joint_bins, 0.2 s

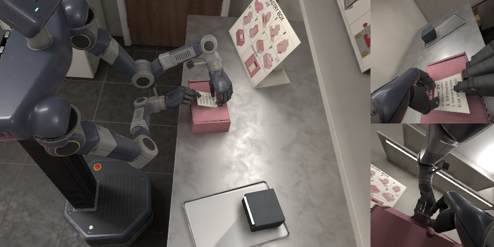R joints -23 41 -89 56 120 97 -62, 499 139 110, 95 3 -32, 33 -7 94, 1, tips 16 33 125, 16 54 125, 6 45 63, -10 43 56, -22 42 51. L joints 3 43 3 69 31 -95 -61, 579 141 94, -1 1 -100, -45 89 1, 25, tips 15 -27 123, 21 -67 124, 4 -68 124, -12 -72 121, -28 -74 109. Torso joints 639. Base. Camera 373 -672 1130, 5 55 -83, 100 -6 2

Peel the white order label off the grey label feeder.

127 123 125 140 124 139 120 27 128 122 128 128 133 128 128 128 131 128 127 132 128 127 130 128 128 128 129 128 128 128 77 128 130 128 128 127 129 128 127 128 128 128 128 128 128 128 128 128 128 128
